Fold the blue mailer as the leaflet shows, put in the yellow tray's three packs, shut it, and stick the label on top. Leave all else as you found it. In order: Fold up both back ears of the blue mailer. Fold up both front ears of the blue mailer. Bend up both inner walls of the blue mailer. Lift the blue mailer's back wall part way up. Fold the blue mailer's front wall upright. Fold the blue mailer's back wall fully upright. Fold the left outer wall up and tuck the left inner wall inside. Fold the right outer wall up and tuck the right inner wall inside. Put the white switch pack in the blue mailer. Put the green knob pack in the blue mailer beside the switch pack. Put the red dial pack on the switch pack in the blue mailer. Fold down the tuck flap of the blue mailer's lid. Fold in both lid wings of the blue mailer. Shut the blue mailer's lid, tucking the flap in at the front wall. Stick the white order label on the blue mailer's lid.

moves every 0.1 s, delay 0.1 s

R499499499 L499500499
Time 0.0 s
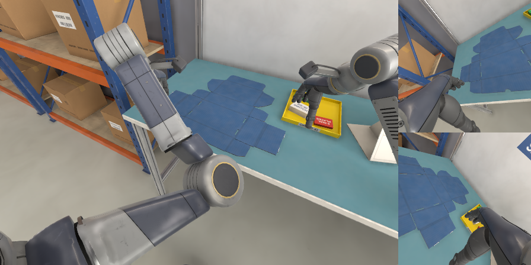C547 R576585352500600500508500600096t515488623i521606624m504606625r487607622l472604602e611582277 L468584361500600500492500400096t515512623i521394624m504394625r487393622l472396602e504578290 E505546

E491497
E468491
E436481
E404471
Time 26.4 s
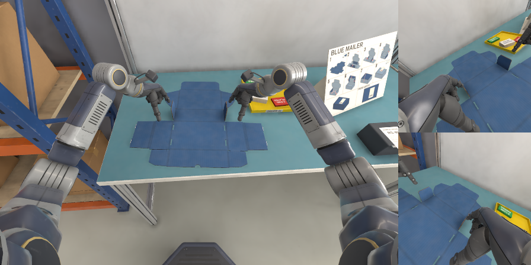C552 R534620371468593486480508598066t515492624i515602625m506543575r490540566l478539560e591601288 L463620370532594486480492402067t515509624i515398625m506456574r490460566l479461560e409603288 E500552

R514508464500502500500 L484508466
R516509458500503500500 L481510459500498500500e490520465
R516510455500503500500 L480510457499498500500
R517511454499502500500e503522458 L479510457499498500500
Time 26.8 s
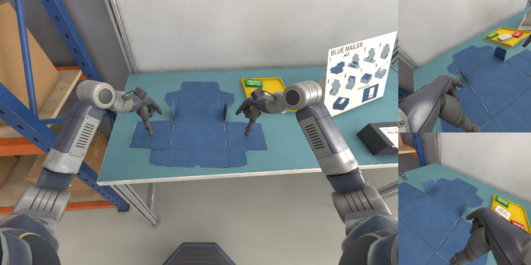C552 R541624354467593488484507598066t515492624i515602625m506543575r490540566l478539560e594612273 L455625354533594487483492402067t515509624i515398625m506456574r490460566l479461560e405612273 E500552

R518512455499502500500e499521456 L479511457
R518512455499502499500e492522454 L479512457499499500500
R517513456499502499500e483522454 L481513457499499500500
R513518460499502500500e474522455 L484519461500499501500
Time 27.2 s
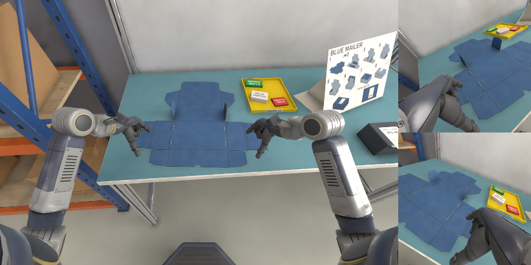C552 R549630334467594489488508599066t515492624i515602625m506543575r490540566l478539560e590622252 L446630336533593488486492401067t515509624i515398625m506456574r490460566l479461560e409623253 E500552

R508525466e463522458 L489525468
R503530475499501500500e456519466 L495529477499500500500
R499530485e445517478 L500530485
R498525492500500499500e444513492 L502525492
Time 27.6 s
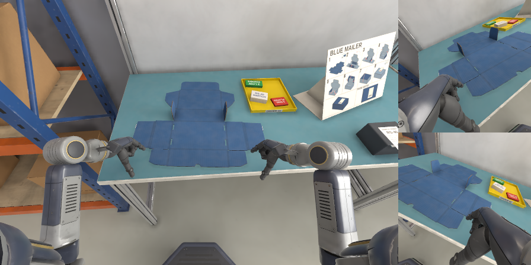C552 R551642324465593489491508599066t515492624i515602625m506543575r490540566l478539560e569631237 L444642326533593488487492401067t515509624i515398625m506456574r490460566l479461560e426631239 E500552

R497518496500499499500e452508500 L503517496
R498511498e468503503 L502511498
R498506498e483501502 L501506499
R497502498e491500501 L503502498
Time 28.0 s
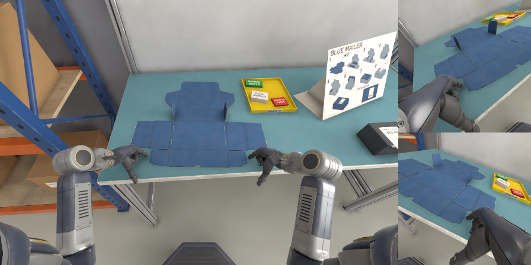C552 R550648323466593489490508599066t515492624i515602625m506543575r490540566l478539560e553633237 L445648324533594487486492401067t515509624i515398625m506456574r490460566l479461560e434632237 E500552

R495500498 L506500498
R493500499 L508500499
R493500499i501499500 L507500500
R494500499 L505500499i501499500
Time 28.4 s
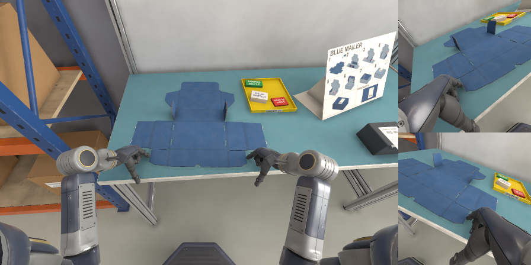C552 R548648323467594489491508599066t515492624i512602624m506543575r490540566l478539560e548633237 L447648325533594488487492401067t515509624i513399625m506456574r490460566l479461560e436633237 E500552

R496500499 L504499499
R496496499i504499501 L504495499i504499500
R496491499i505499501e520501500 L504490499
R496487499 L505487498i505499500
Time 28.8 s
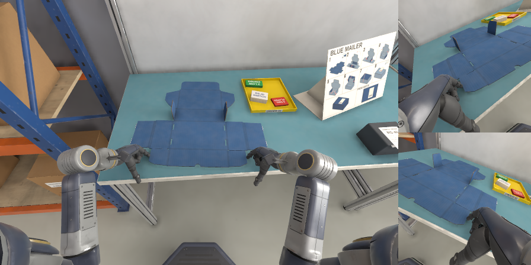C552 R547646323467594489491508599066t515492624i512602624m506543575r490540566l478539560e552633237 L447646325533594488488491401067t515509624i512398624m506456574r490460566l479461560e434632238 E500552

R494486499i506499501 L505486498i506499500
R493486498i506500501 L507487498i506500501
R492487498i507500501 L509487499i506500501
R491489499 L509488499i507501501
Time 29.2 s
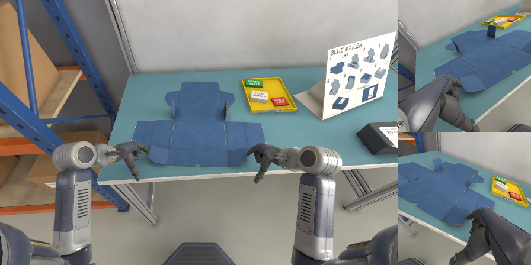C552 R546640323467594490492508599066t515492624i514602625m506543575r490540566l478539560e560633239 L449640325532594488488492401067t515509624i513398624m506456574r490460566l479461560e428631240 E500552

R492492499499498502500i506499501 L508491499500502498500
R502500499499498508500 L498500499499502493500
R513508499499498513500 L487509499498502488500
R515515499499498509500 L485515499498501490500
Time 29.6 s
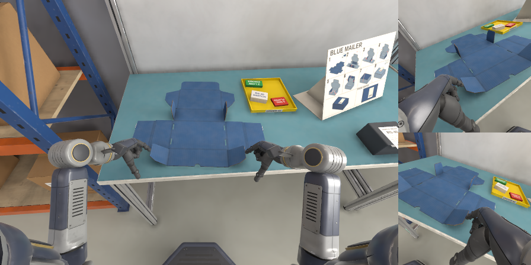C552 R547639323458590488490508599066t515492624i519602625m506543575r490540566l478539560e561633239 L448639325541590487486492401067t515509624i519397625m506456574r490460566l479461560e427631240 E500552

R512517498500499503500i499500500 L487517499i499501500e505501494
R506516498i496500499 L494516498i496500500
R500513499 L500513498i496500500
R494506499 L506507499
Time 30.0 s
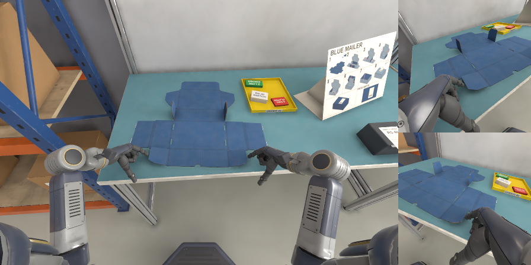C552 R550647322455589488489508599066t515492624i516601625m506543575r490540566l478539560e555633238 L445646324544589486486492401067t515509624i516397625m506456574r490460566l479461560e432632238 E500552

R492500499i499501500 L509501499
R494499500 L506498499
hold
hold
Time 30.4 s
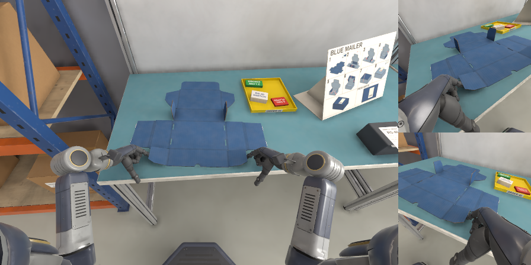C552 R547647323455589488489508599066t515492624i515602625m506543575r490540566l478539560e553633237 L447646324544589486486492401067t515509624i515398625m506456574r490460566l479461560e433632238 E500552

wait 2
L501500499
L501501499
hold
Ri501500500 L501500499
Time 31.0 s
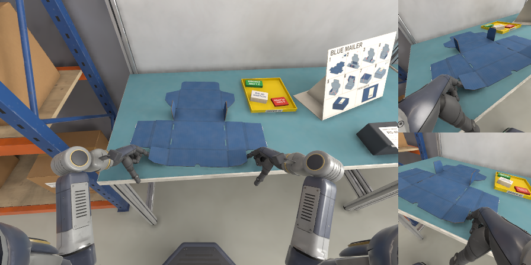C552 R547647323455589488489508599066t515492624i515602625m506543575r490540566l478539560e553633237 L447647324544589486486492401067t515509624i515398625m506456574r490460566l479461560e434632237 E500552

hold
Li501500500
R500499498 L501499499
R498494499 L502494499
R496489499i502500500 L504489499
R494486499 L507486499
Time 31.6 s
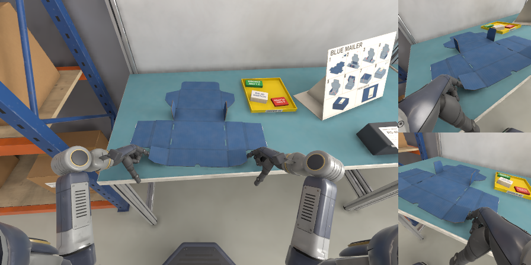C552 R547645323455589488489508599066t515492624i515602625m506543575r490540566l478539560e555633238 L448645324544589486486492401067t515509624i515398625m506456574r490460566l479461560e432632238 E500552

R491485499e519498501 L509485498500501500500
R489485499500498500500e523498502 L511485499500502500500i502499500
R488486499500497501500 L513486499500503500500
R485487500500496501500i501499500 L515487499500505500500
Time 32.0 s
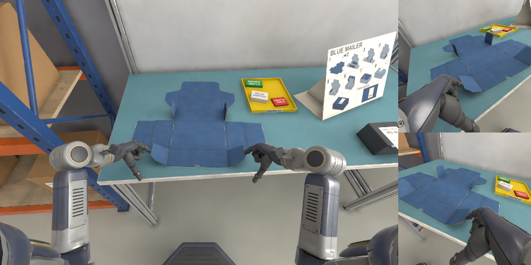C552 R543639323456589487488508599066t515492624i515602624m506543575r490540566l478539560e563633239 L452639324544589486484492402067t515509624i515398625m506456574r490460566l479461560e426631240 E500552

R484488501500495500500i501498500 L516488500500506500500
R483491501500494499500i501497501 L517490500501506501500
R483493500501494498500i500496501 L518493499501505502500
R482496499501494497500i500495501 L518496499501505503500i500501500
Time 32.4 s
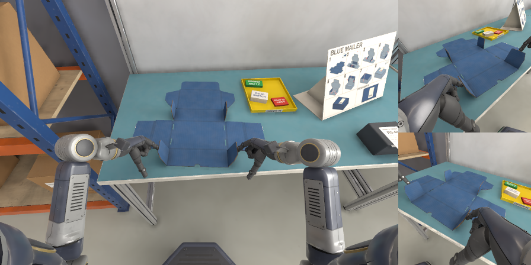C552 R536634323458589484480508598065t515492624i516600625m506543575r490540566l478539560e572631243 L459634324541589482477492403067t515509624i516397625m506456574r490460566l479461560e421629245 E500552

R481498500501495496500i500495501 L518498499501505504500e490495511
R481500500501495496500i500495501 L519501500501506503500i500501500e491495510
R482503500501494496500 L518503500501506503500i500502500e495497510
R483506500501494497500i501496501 L517506499502505504500i500502500e499499508
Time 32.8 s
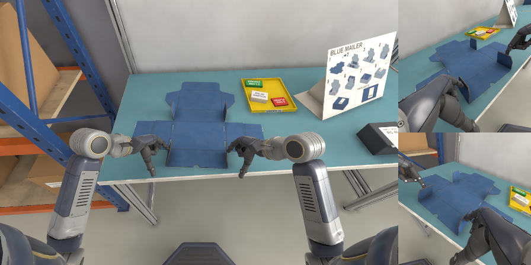C552 R528634323465592482472508596062t515492624i515595626m506543575r490540566l478539560e576629248 L467634325535592480469491405066t515509624i515399625m506456574r490460566l479461560e417627250 E500552

R484508500501495497500 L517508499502505504500i500503501
R486510500501495497500i501497501 L515510499501505503500i500504501
R488512500502495497500 L512512499501505502500i501504501
R490513500502496497500 L509512500501504502500i501504501
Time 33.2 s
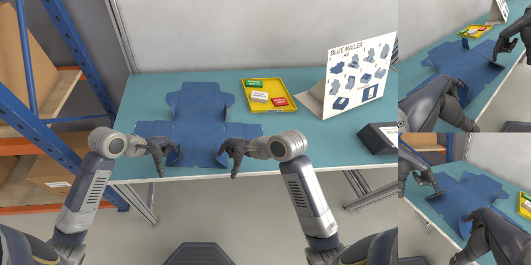C552 R521638324471594481465509593061t515492624i516591627m506543575r490540566l478539560e576629251 L474638325528594480462491408065t515509624i515403626m506456574r490460566l479461560e418627251 E500552

R492512499501497498500i500499500 L508512499501504502500i501504501
R494511499500498499500i499500500 L506512499
R496511499 L504511499i500503501
R498506499i500502500e499500497
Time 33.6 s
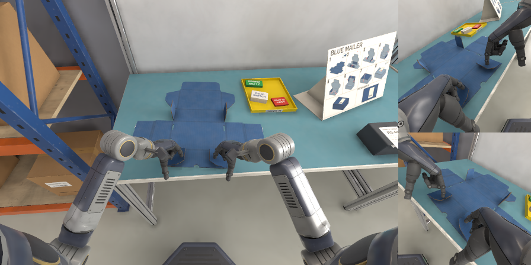C552 R518643324474595480461509592060t515492624i515590627m506543575r490540566l478539560e574630249 L477644325525595479458491410063t515509624i516407627m506456574r490460566l479461560e420628250 E500552

R499501499e502499500 L501501499
R500500499i500502499e502500501
Ri500502499 Li500500499
Ri500502499 Li500499499
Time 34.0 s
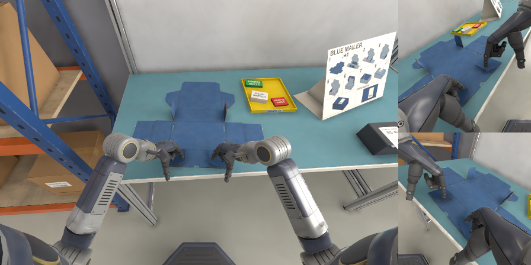C552 R518645324474595480461508592061t515492624i515592627m506543575r490540566l478539560e574630249 L477644325525595480458492409062t515509624i516408627m506456574r490460566l479461560e421629250 E500552

R501499499i500502500 L500500498i500498499
R501494499 L499495498
R502487500 L497488499
R505478500500501500500i500499500 L495478501500499500500i500501501
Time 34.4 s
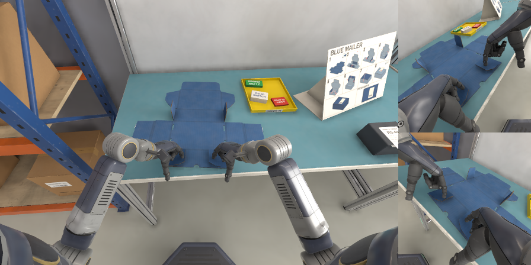C552 R518643324474595480462509592062t515492624i515594626m506543575r490540566l478539560e576629251 L477643325525595480458492409063t515509624i515406626m506456574r490460566l479461560e419628251 E500552

R509470501500502500500 L492470502500498500500
R514466503500505501500i500504499 L486466504500495500500i500496500
R519467506500508502500i500508499 L481466507499492499500i500493498e481486519
R522471509499510502500i500508499 L479470509499490498500i500493498e483486516
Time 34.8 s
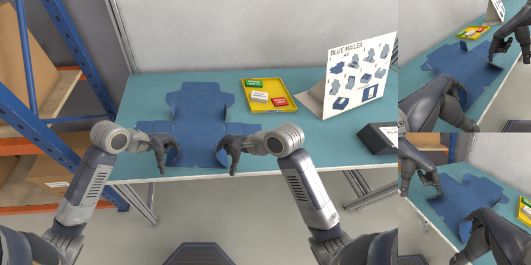C552 R523630325472594482467508594063t515492624i515596626m506543575r490540566l478539560e582625259 L472630327527595481464492407064t515509624i515404627m506456574r490460566l479461560e412623259 E500552

R522476509499510502500 L479475510500490498500i500496499e487489511
R516483507500508501500 L484483508500492499500
R510489504500506501500 L490490505500494499500
R505495501 L495495501
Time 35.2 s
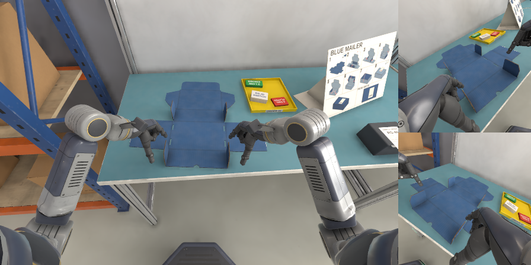C552 R531620330468594486480508598066t515492624i515601625m506543575r490540566l478539560e586622263 L464620331531594484477492403066t515509624i515399625m506456574r490460566l479461560e408620263 E500552

R502499500
hold
hold
hold
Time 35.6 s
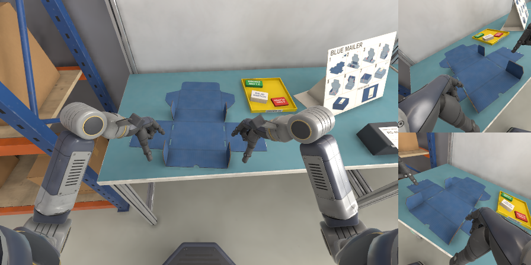C552 R532620330467593486481508598065t515492624i515600625m506543575r490540566l478539560e586622263 L463620331532594485478492403067t515509624i515398625m506456574r490460566l479461560e408619263 E500552

hold
hold
R500500499
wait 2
R507502502 L494501503
R515504506 L485503508
R526506511500501501500e507498494 L473506514499499499500
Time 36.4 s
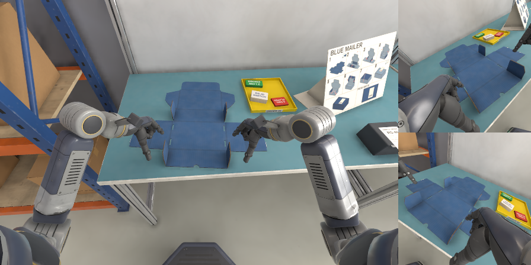C552 R535621332467593486481508598065t515492624i515600625m506543575r490540566l478539560e587622262 L460620333532594485478492403067t515509624i515398625m506456574r490460566l479461560e407619262 E500552

R536508516500502502500e510497493 L464509519499499498500
R543509519500502502500e509496494 L458510523500499497500
R545510520500502502500e509494497 L456510524
R545511520500502502500 L455510524500500498500
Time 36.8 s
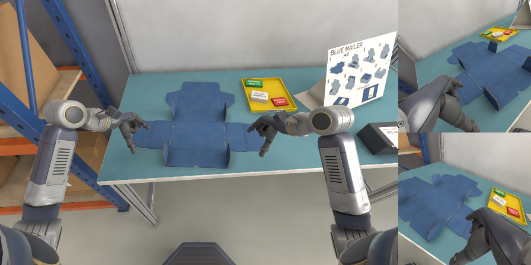C552 R552625340464592486484508598065t515492624i515600625m506543575r490540566l478539560e591620259 L442625343535592484479491403067t515509624i515398625m506456574r490460566l479461560e404617261 E500552

R544512519500502502500 L456511523500499498500
R538518516 L461517520500499498500
R532525512500501501500 L467524515
R522532505 L476531509e500501498
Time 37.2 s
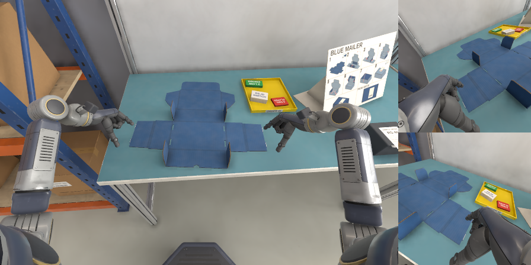C552 R570633348461591486485508599065t515492624i515600625m506543575r490540566l478539560e593618259 L425633352538591484479491403067t515509624i515398625m506456574r490460566l479461560e401614264 E500552

R513535500 L485535503e503505495
R506529499 L493531499e506507495
R502521499 L498522499e506505496
R501512499 L500513499
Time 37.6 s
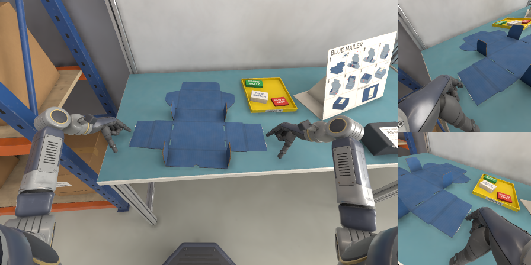C552 R573646348461591487485508599065t515492624i515600625m506543575r490540566l478539560e590621256 L421646353538591484479492403067t515509624i515398625m506456574r490460566l479461560e403616262 E500552

R500506499 L501507499
R497502500 L504503499
R494501499i499502499 L506500499
R491501499 L508500499
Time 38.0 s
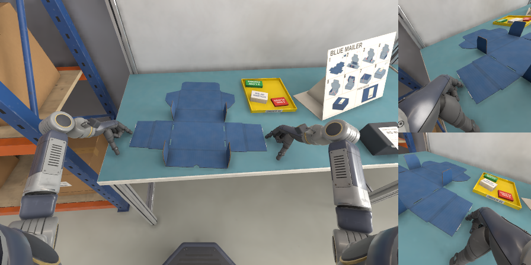C552 R573648349461591487486508599065t515492624i515600625m506543575r490540566l478539560e589622256 L422648354538591485479492402067t515509624i515398625m506456574r490460566l479461560e404617262 E500552

R491501500i500503499 L508500499
L506501499
R495501499 L505500499
R495497499i503505499 L504496499
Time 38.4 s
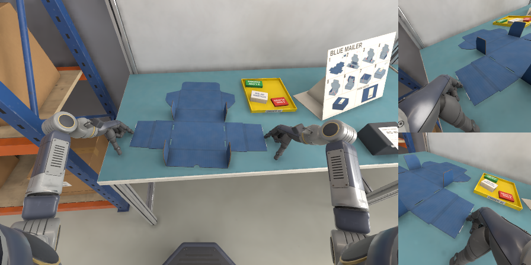C552 R571648349461591488487507599065t515492624i513600625m506543575r490540566l478539560e589622256 L423648354538591485480492402067t515509624i512398625m506456574r490460566l479461560e404618262 E500552

R495492499i504505499 L504491499i504500500
R494487499i505505499 L505487499500501499500
R493485498i506503500 L506485498i506499500
R491485498e507495504 L507485498i506497500
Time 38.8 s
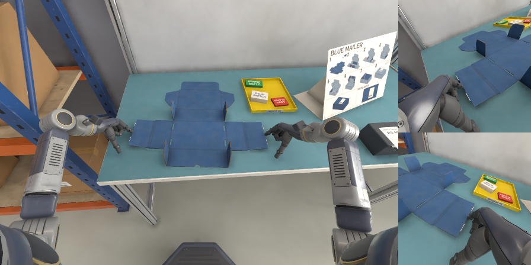C552 R571643348461591488487508599068t515492624i512605623m506543575r490540566l478539560e590621256 L424643353538591485481492402065t515509624i512401625m506456574r490460566l479461560e403617261 E500552

R490485499i507499501 L509486498i506496499
R489487499 L511487498i506496499
R488489499i508497502 L511489499i507496499
R488491499 L511490499
